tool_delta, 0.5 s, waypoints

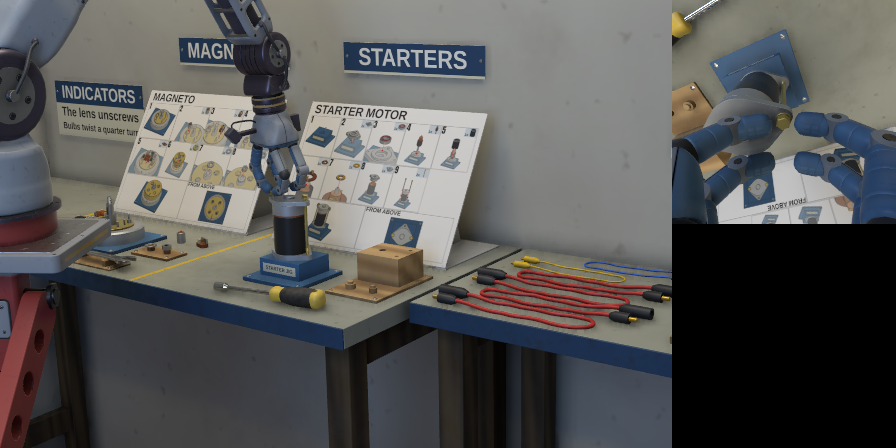R -113 423 1970, 9 99 5, -53 0 85, 16, tips 18 -16 130, 18 16 131, -18 15 130, -18 -16 131. Base. Camera 573, -1 24 97, 100 4 0

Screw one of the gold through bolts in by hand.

R506514500490500403501t500500500i500500500m500500500r500500500 B500500500
